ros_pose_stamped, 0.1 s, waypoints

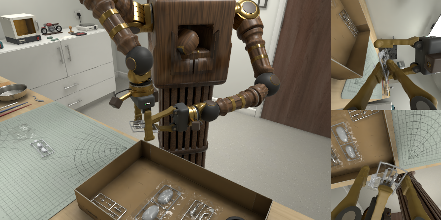R 455 -237 142, 0 0 -100, -96 -27 0, 80. L 444 -215 145, 23 -97 0, 10 2 100, 5. Camera 1051 -271 538, -86 15 -49, 17 99 0
right_pose: {position: {x: 0.4552, y: -0.2368, z: 0.1416}, orientation: {x: -0.796, y: 0.606, z: 0.001, w: 0.001}}
right_gripper: {position: 0.0796}
left_pose: {position: {x: 0.4445, y: -0.2148, z: 0.1447}, orientation: {x: 0.699, y: 0.117, z: 0.048, w: 0.704}}
left_gripper: {position: 0.0054}

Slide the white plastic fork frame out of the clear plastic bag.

right_pose: {position: {x: 0.4529, y: -0.2416, z: 0.1430}, orientation: {x: -0.798, y: 0.603, z: 0.003, w: 0.001}}
left_pose: {position: {x: 0.4399, y: -0.2171, z: 0.1490}, orientation: {x: 0.697, y: 0.112, z: 0.052, w: 0.707}}
left_gripper: {position: 0.0000}
